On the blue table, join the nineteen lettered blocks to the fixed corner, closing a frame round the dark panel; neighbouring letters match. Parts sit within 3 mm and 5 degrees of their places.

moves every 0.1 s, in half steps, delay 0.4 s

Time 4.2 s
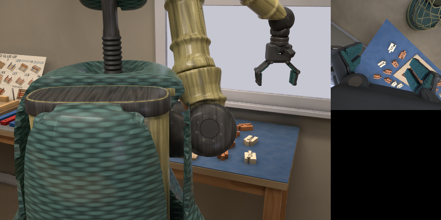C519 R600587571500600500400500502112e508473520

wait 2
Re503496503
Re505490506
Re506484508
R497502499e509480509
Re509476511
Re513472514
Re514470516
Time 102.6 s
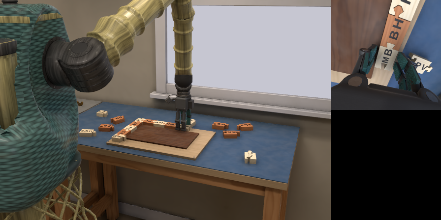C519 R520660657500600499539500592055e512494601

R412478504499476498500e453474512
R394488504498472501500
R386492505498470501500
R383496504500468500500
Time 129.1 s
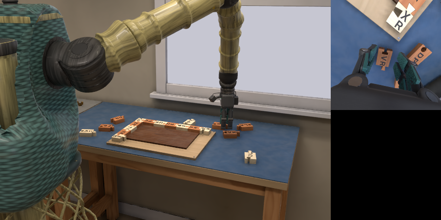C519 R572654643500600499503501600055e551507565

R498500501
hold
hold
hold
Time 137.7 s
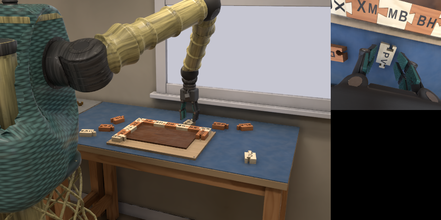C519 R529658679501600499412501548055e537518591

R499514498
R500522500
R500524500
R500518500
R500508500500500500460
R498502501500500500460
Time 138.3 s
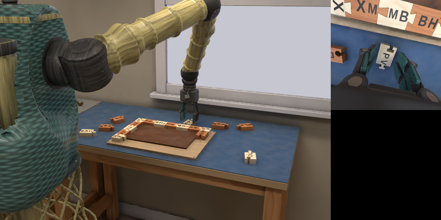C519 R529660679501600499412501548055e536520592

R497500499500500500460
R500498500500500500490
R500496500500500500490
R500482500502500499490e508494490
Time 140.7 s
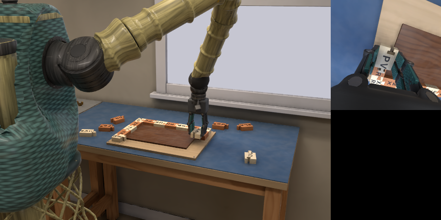C519 R535653620500600500408500539043e552498552

hold
hold
hold
hold
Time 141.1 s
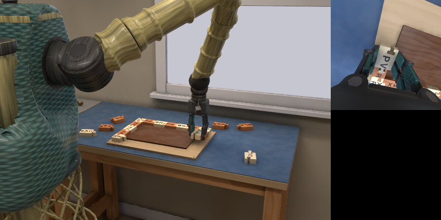C519 R535654620500600500408500539043e552498552

R500500500
R500504500499500498500
R500506500
R498506501
R498506501
R500504500
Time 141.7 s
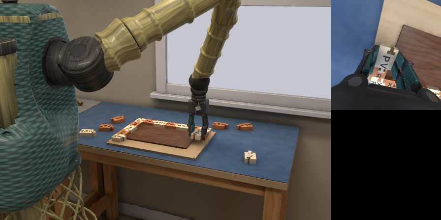C519 R535654620500600499408500539043e552498553

R500502500
R500502500
R498504501
R498506501
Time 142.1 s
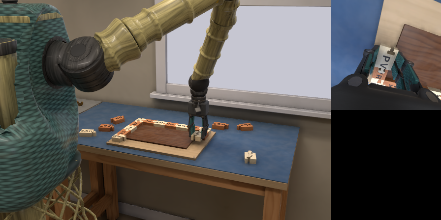C519 R535656620501600499408501539043e552499554

R498508501
R497510499
R499510498
R500510500e503510503
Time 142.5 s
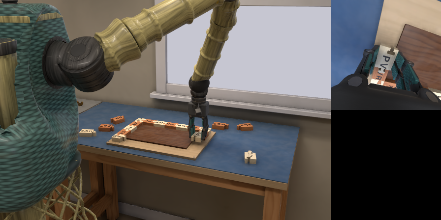C519 R535657621501600499408501539043e552499555

R500510500e503510503
R500508500502500499500e500506504
R498504501
R498498501500500500500
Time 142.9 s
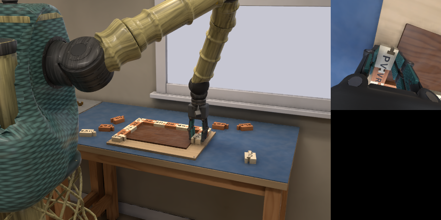C519 R535659621501600499408501539043e552501557

hold
hold
hold
hold
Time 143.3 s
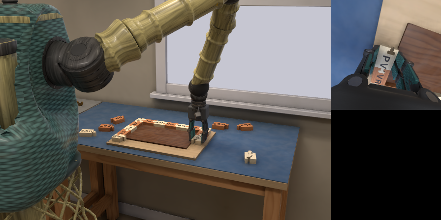C519 R535660621501600499408501539043e552501557

hold
R499500498500500500512
hold
hold
R498498501
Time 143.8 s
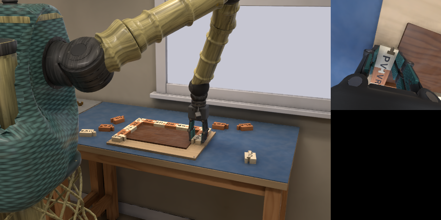C519 R535660621501600499408501539043e552502557

hold
R498488501
R498474501
R502464505500506500500
R508466514500514500500
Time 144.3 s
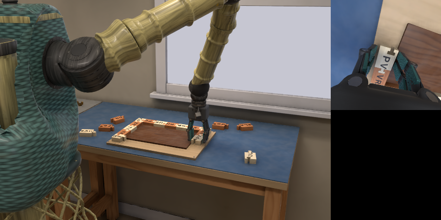C519 R535660620501600499408501539055e552502557

R519472533500528500500
R529482550500544500500e494502516
R540488565500558500500e492510530
R547494575500568500500e487514543
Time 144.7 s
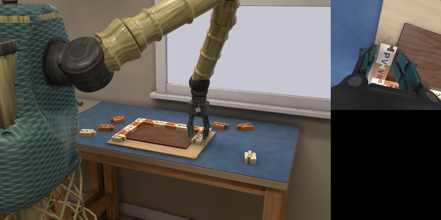C519 R536654622501600500410501544055e551498554

R549494579499574498500e484516551
R548498582499574498500
R549498581502574499500
R549500581502574499500
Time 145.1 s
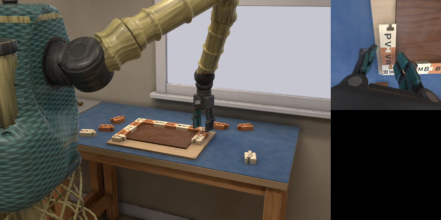C519 R544651635500600499435501576055e549499560

R550500576502570499500e479530556
R546504574502566499500e482536552
R539512563502558499500e481536550
R531518554501548497500e483536545
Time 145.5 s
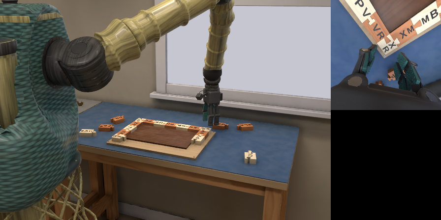C519 R555651653500600499487501599055e545504573

R521522537501534497500e488534536
R513524520502520499500
R508520507502508499500
R503512501
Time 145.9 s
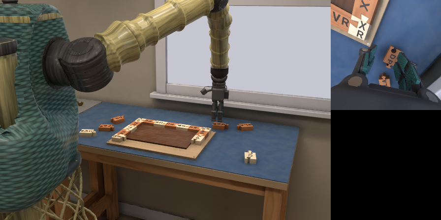C519 R563653668500600499531501595055e541512584

hold
hold
hold
hold
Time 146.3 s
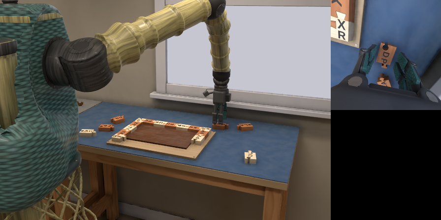C519 R566658670500600499539501592055e540517587

R498506501
R497514499
R497522499
R500524500
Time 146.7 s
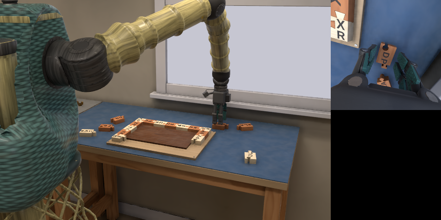C519 R565658670500600499539500592055e540517587

R500518500
R498508501502500499460
R498500501502500499460
R499498498500500500460
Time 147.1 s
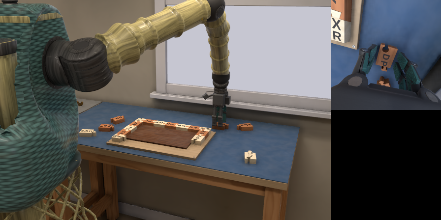C519 R565662670500600499539501592055e540520588

R500498500500500500490
R500496500500500500490
R498482501500500500490
R497466497
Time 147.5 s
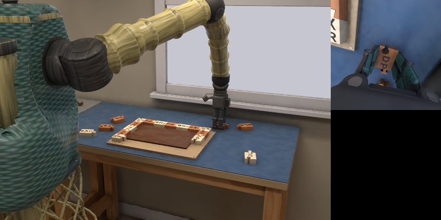C519 R565663670500600500539500592043e540520589

R491454489499492498500
R482452475498482501500e508456468
R471460454498466501500e514452454
R460472430500452500500e518450443
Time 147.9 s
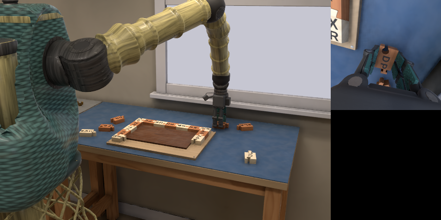C519 R565660670500600500539500592043e540518588

R447482412500440500500e521450436
R440488400498430501500e523454430
R438494396498426501500e522462433
R437500394498424501500e521468434
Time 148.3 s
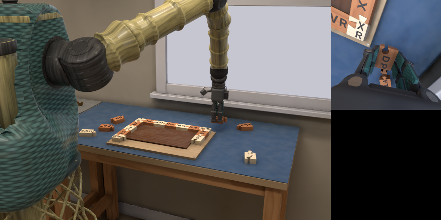C519 R560652660501600500516500599043e542507579

R438500396498426501500e518472437
R438500396496426502500e516476442
R440500400498428501500e512478449
R443504407498434501500e509482457
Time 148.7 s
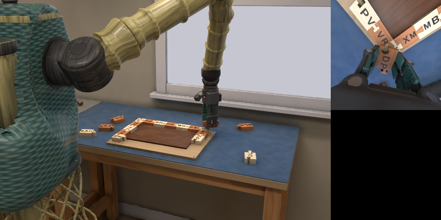C519 R547650638501600501462500593043e546497564

R453508420498444501500e506488469
R463510438498456501500e503492481
R476510460498472501500e501498493
R486510478498484501500e502502499
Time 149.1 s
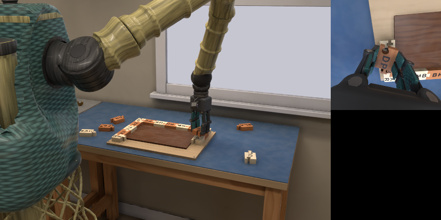C519 R535651617501600500421500561043e549492553

R493508490e501504502
R498506496500498500500e500504504
Re501502502
hold
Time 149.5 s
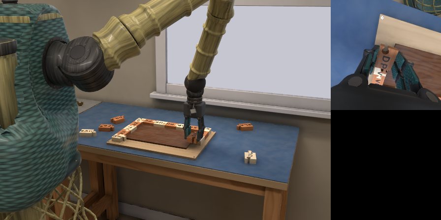C519 R529653607500600500408500540043e549491550

hold
hold
hold
hold
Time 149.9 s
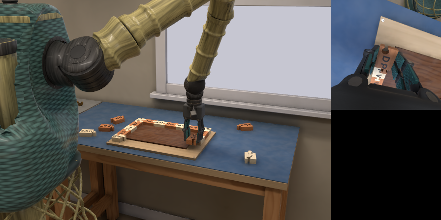C519 R529654606500600499408500539043e549491551

hold
R500500500
R500504500
R500506500
R498508501
R498506501
R500504500
hold
R500502500
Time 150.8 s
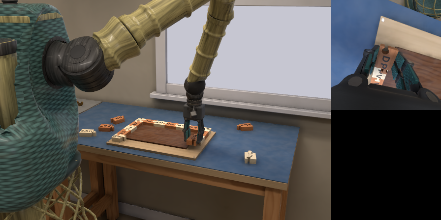C519 R529655606500600499408500539043e549492552

R498504501
R498508501
R500510500e500506509
R499510498e501506506
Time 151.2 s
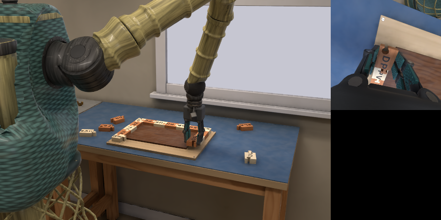C519 R530656606500600500408500539043e549492553

R499510498e500506509
R497510499e500506509
R498510501e500508509
R498508501e499506507
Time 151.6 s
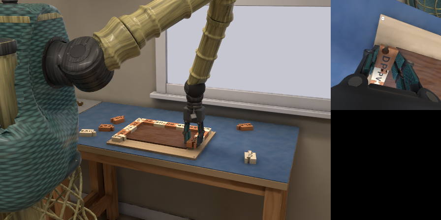C519 R530658607500600499408500539043e549494554

Re499502503
hold
hold
hold
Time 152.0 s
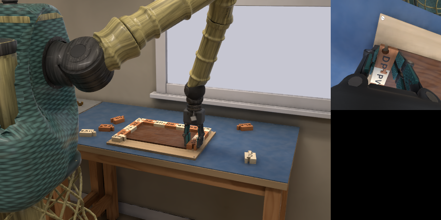C519 R529660606500600499408500539043e549495556

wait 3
R500498500500500500512
hold
hold
R497500499
R497498499
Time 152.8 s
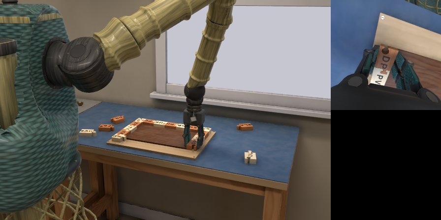C519 R530660606500600500408500539045e549495556

R498486501
R498470501
R488460503500496500500
R475456507500492500500
R449464518499488498500e477472512
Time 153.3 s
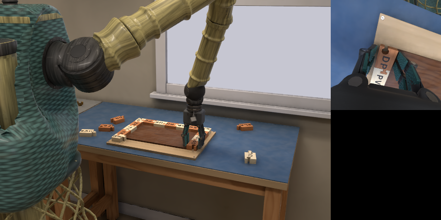C519 R529660606500600499408500539055e548494555

R425472527499482498500e467476539
R403484533500476500500e456482564
R391490536500472500500e449486576
R386494538500470500500e444490580
